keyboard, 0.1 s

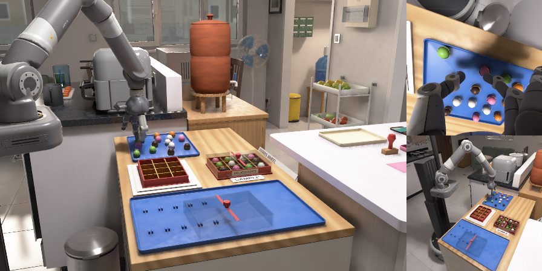R -281 467 1562, 0 100 0, -48 0 87, 39, tips 0 -32 176, 30 125 157, 0 30 178, -30 125 157. Base. Camera 535, 0 29 96, 100 1 0

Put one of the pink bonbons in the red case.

> a3 f2 w7 x1
